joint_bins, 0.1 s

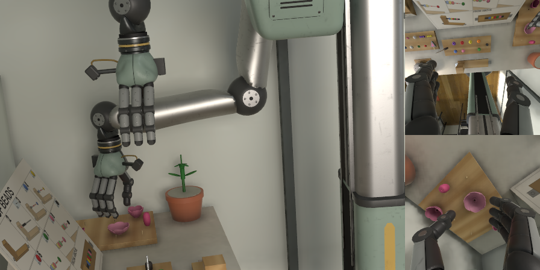R joints 5 -1 -10 87 29 -92 -83, 486 -197 88, 0 1 -100, 44 90 1, 64, tips 0 -42 145, 23 40 146, 0 40 146, -23 40 146. L joints 108 27 -115 135 -67 0 -75, 350 111 352, 0 0 -100, 0 -100 0, 126, tips 0 76 145, 23 -74 147, 0 -74 147, -23 -74 147. Torso joints 930. Base. Camera 183 1199 589, 5 -97 -23, -100 -3 -8

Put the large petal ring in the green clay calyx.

129 127 129 125 127 131 128 131 128 128 128 128 128 128 128 128 128 128 128 128 128 128 128 128 128 128 128 255 128 128 128 128 128 128 128 128 128 128 128 128 128 128 128 128
